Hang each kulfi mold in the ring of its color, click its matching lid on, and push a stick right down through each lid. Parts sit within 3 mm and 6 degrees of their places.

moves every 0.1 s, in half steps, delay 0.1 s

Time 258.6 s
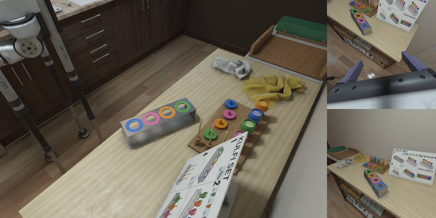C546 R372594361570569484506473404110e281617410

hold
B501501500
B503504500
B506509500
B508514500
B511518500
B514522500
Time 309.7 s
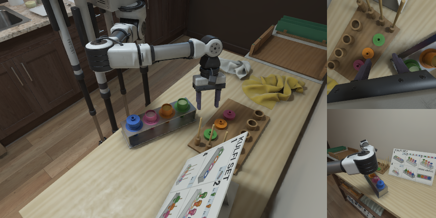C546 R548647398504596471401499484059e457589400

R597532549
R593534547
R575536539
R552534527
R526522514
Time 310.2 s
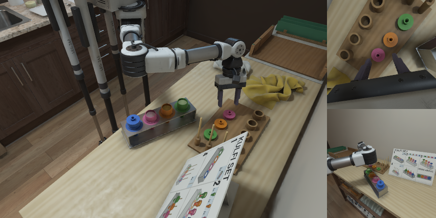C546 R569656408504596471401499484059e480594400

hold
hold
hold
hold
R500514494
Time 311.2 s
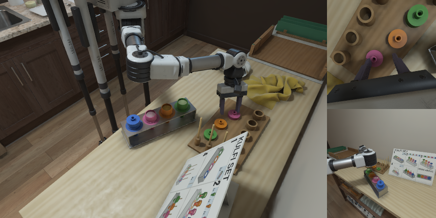C546 R570666406505595471401500484059e481599400

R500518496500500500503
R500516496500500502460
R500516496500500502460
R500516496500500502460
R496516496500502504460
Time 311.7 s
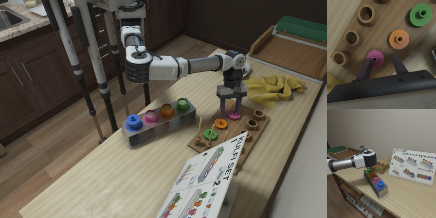C546 R571666406507595471401502483040e480600400

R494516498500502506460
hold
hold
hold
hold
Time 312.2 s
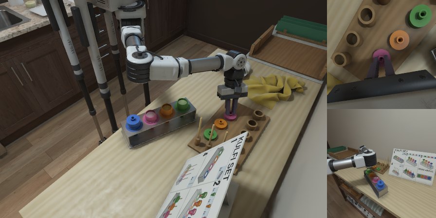C546 R571666405506595471401501484016e481600400

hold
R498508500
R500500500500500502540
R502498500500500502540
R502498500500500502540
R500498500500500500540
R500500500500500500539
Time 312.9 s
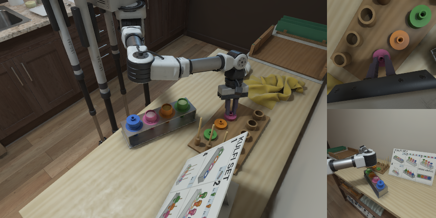C546 R571666405504596471401500484033e481599400

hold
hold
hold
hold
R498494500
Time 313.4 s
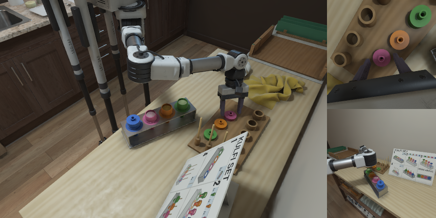C546 R571666405505596471401500484064e482599400

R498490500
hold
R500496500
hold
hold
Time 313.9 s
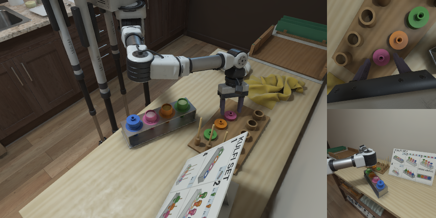C546 R571664405505596471401500484064e481598400

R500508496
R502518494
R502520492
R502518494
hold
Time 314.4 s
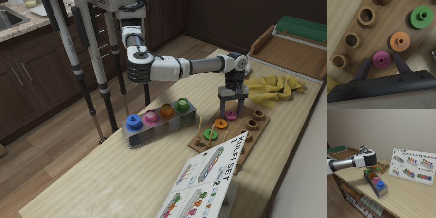C546 R571668404504596471401500484064e481600400

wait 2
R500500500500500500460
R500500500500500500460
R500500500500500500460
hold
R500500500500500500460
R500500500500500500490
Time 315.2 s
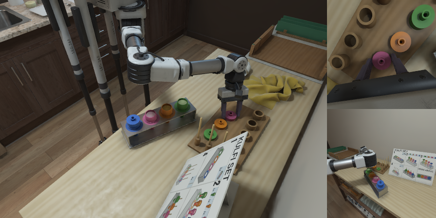C546 R571668404505596471401500484050e481600400

R500500500500500500490
R500500500500500500490
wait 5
R492474500
R480448498500498500500
R452430495500494500500
R426428491500492500500
